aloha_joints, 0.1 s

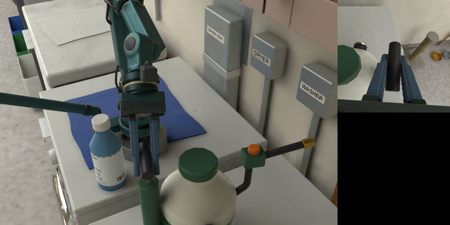R joints 1 -13 126 -38 25 -138, 331 -95 243, 70 -26 -67, -27 -96 9, 21. Camera 770 -227 702, -74 31 -59, 41 91 -4
[0.012, -0.221, 2.207, -0.662, 0.429, -2.412, 0.27]

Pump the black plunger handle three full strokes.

[0.012, -0.205, 2.223, -0.672, 0.418, -2.389, 0.00]
